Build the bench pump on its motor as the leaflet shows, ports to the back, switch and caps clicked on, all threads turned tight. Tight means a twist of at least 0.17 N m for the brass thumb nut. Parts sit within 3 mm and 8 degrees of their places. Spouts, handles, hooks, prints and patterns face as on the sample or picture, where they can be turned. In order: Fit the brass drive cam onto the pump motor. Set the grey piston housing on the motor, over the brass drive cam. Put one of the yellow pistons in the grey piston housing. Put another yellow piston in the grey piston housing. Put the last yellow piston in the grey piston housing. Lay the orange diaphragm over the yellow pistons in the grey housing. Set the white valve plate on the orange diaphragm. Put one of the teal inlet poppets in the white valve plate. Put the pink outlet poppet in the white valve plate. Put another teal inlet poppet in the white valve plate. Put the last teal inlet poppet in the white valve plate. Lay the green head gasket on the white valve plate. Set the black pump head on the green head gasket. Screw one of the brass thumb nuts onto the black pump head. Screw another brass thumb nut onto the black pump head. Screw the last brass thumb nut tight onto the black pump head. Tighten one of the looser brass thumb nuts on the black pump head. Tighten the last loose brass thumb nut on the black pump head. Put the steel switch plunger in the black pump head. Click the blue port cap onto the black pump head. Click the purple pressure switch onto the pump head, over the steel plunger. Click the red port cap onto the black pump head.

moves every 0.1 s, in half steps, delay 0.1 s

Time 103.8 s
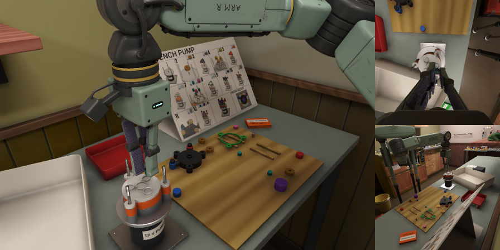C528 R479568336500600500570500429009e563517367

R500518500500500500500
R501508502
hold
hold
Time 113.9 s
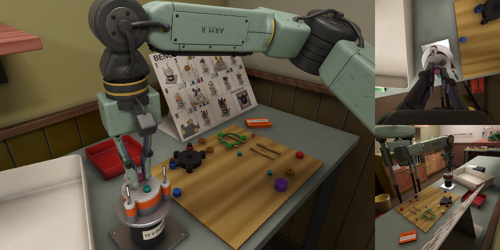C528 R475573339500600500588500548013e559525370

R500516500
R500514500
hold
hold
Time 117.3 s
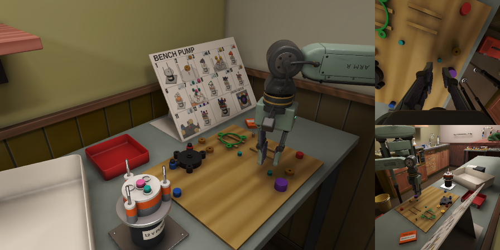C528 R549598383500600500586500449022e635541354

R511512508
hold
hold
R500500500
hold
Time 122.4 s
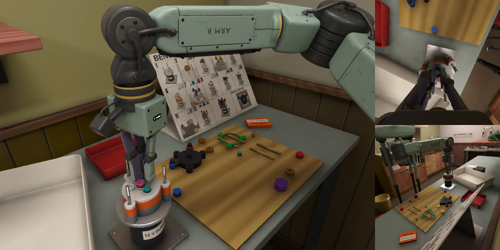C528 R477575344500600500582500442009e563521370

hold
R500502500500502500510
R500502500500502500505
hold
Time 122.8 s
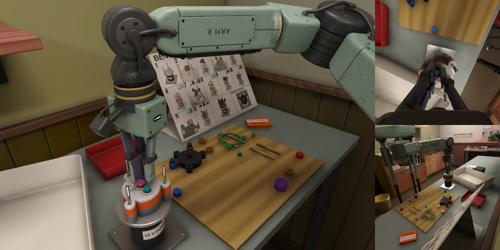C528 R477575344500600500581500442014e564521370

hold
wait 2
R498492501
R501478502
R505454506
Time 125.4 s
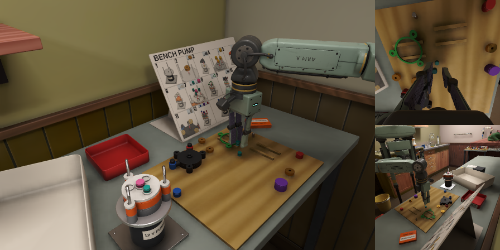C528 R534598406500600499557499418021e615540367

hold
R501500502
hold
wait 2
R500506500
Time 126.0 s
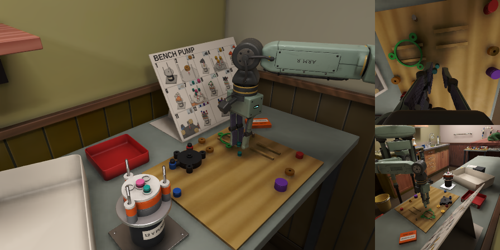C528 R535599407500600500557500418021e615540367

R500516500
R500528500
R499534498
R501530497
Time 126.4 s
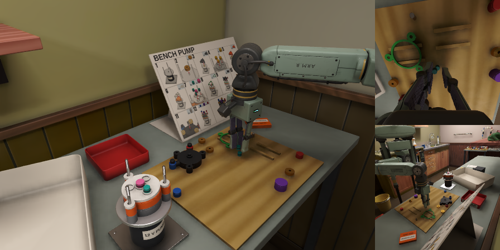C528 R535604407500600500557500418021e616542367

R502522499500500500479
R502524499
hold
hold
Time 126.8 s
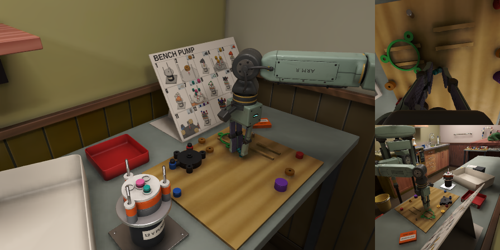C528 R535605407500600500557500418021e616543367

hold
hold
hold
hold
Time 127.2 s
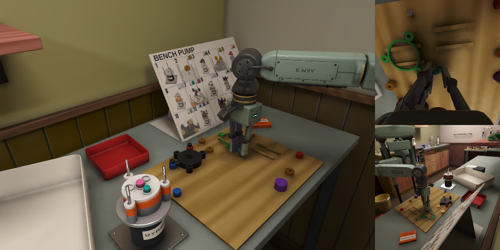C528 R535605407500600500557500418018e616543367

hold
R500518500
hold
hold
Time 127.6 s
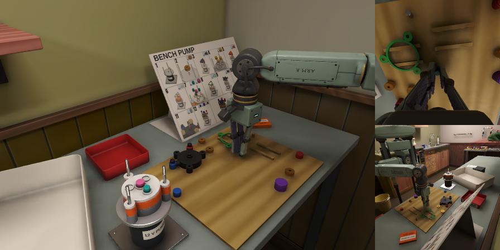C528 R535605407500600500557500418009e616543367

R498502501
R497494499
R488488493
R477484485
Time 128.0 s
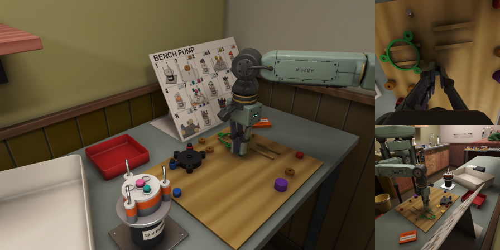C528 R534604406500600500557500418009e615543367

R466492476
R464504475
R471518481
R485528492
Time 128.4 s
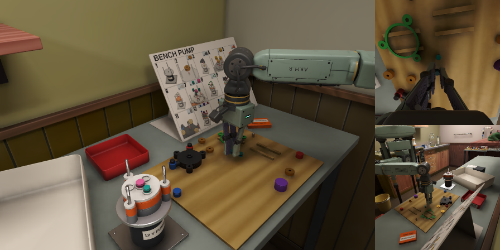C528 R527605402500600500557500418009e611542369

R496528497
R500522500
hold
hold
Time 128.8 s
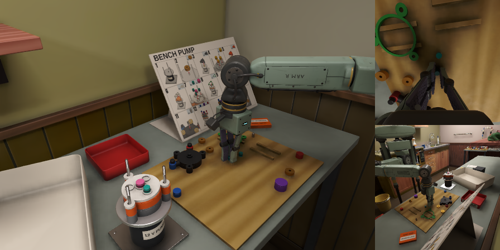C528 R527608401500600500557500418009e611544369

R500506500500500500513
hold
hold
hold
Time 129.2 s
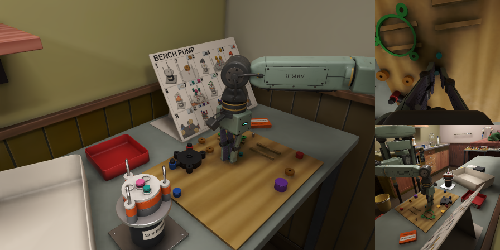C528 R527608401500600500557500418017e611544369

R500508500
hold
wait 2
R500504500
R500500500
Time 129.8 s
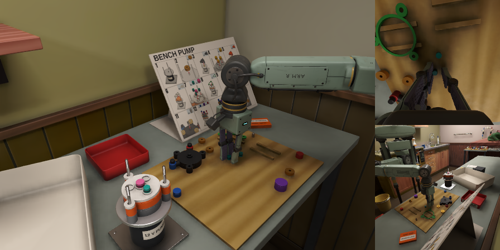C528 R527608401500600500557500418021e611544369

R500496500
R500492500
hold
hold
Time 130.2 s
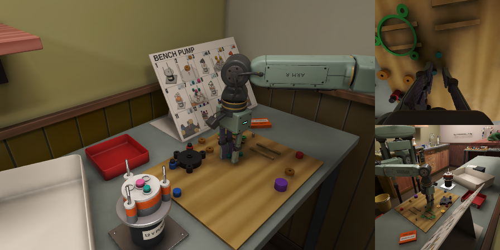C528 R527607401500600500557500418022e611543369

R500500500
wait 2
R501488502
R505478502
R523478507
R544486512500500500538
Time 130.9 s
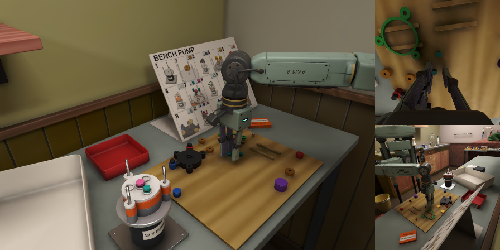C528 R528604402500600500557500418022e613542368

R566494521
R577500525
R568510520
R549520514
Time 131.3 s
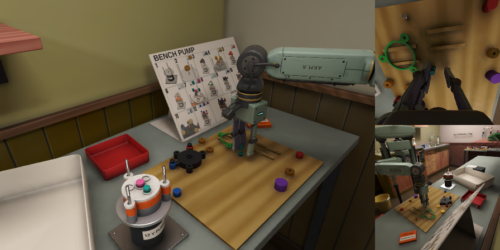C528 R541603406500600500557500418040e622542363

R526526507
R509524505
R501514502
R500506500
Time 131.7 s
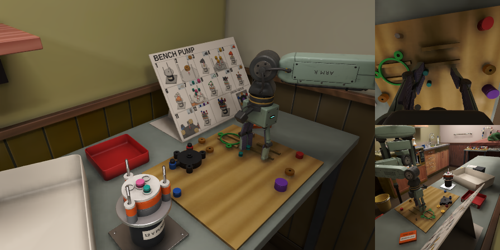C528 R546608407500600500557500418060e624544362

hold
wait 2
R503500501
R504500503
R506500504
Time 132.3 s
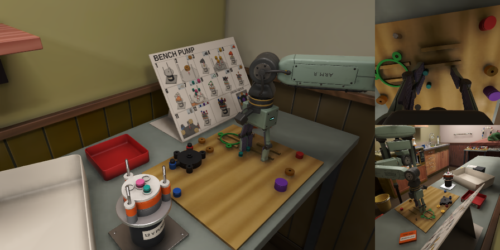C528 R546608407500600500557500418060e624544362

R506500504
R504500505
R500500504
R498502505
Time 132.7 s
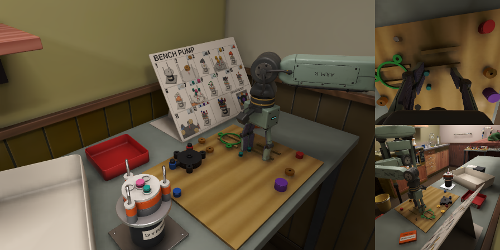C528 R547608408500600500557500418060e625544362

R495502504
R494500505
R493500504
R494500501
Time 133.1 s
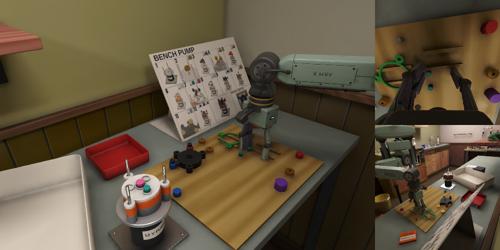C528 R546608409500600500557500418060e623544363

hold
hold
hold
R500490500
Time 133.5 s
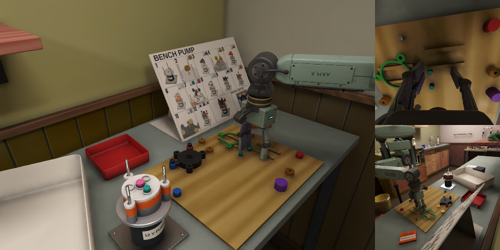C528 R545608409500600500557500418060e623544363

R500482500
R497480504500496500500
R494484505500488500461
R487490506500480500500
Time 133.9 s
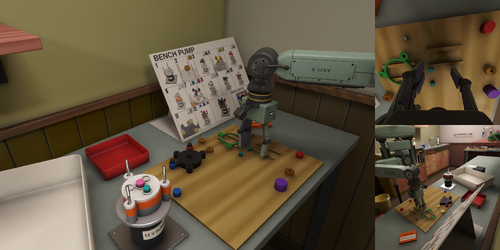C528 R545605410500600500560500420060e622543363

R484496508500476500500
R486500509500478500500
R490500507500484500500
R495500503500490500500
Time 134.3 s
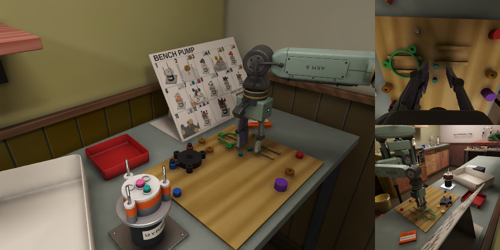C528 R542604411500600500571500430031e620543365

R496500502
R498500501
hold
hold
R500506500
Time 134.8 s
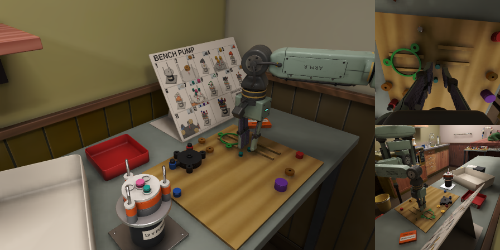C528 R542604411500600500572500431021e619543365

R501510502
R501512502
R500510500500500500488
R500508500
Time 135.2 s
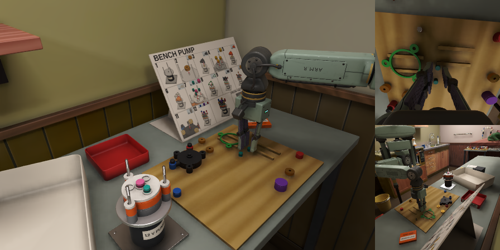C528 R542606412500600500572500431021e619544365

R500506500
hold
hold
hold
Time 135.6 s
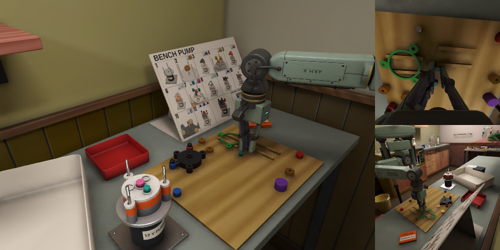C528 R542607412500600500572500431011e619544365

hold
R500490500
R496476497
R490452489
R478434477
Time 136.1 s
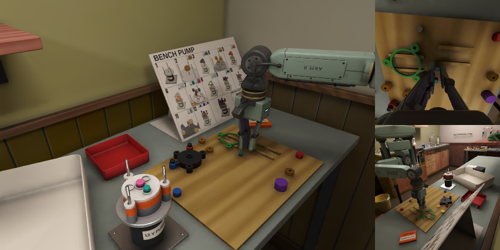C528 R541602411500600500572500431011e619542365

R458428460e482470504
R441434442
R430444429
R429450428
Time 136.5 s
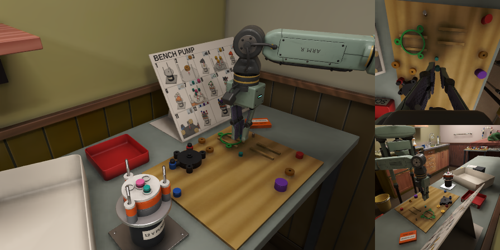C528 R530589400500600500572500431011e614535366

R426454425500502500500
R425460423
R421464420
R422468422
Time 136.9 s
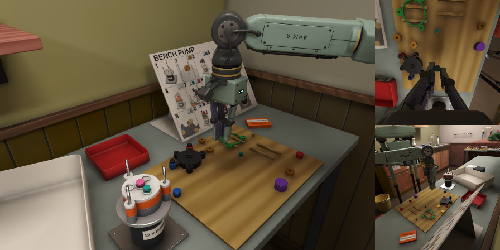C528 R515580384500600501572500430011e603528369

R422470422498502501500
R422470422
R423474420
R420474419
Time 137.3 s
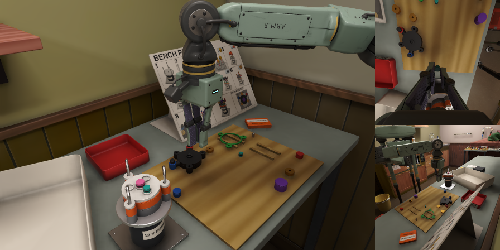C528 R499574368500600500571500430011e589523370

R420478419
R421480420500502500500
R420484419
R422488422
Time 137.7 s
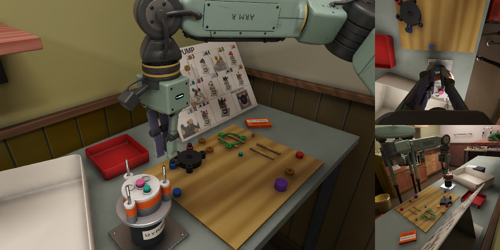C528 R483570352501600501570500429011e571518369

R427494427e416498487
R439500439e424522495
R458506458e446528499
R477512476
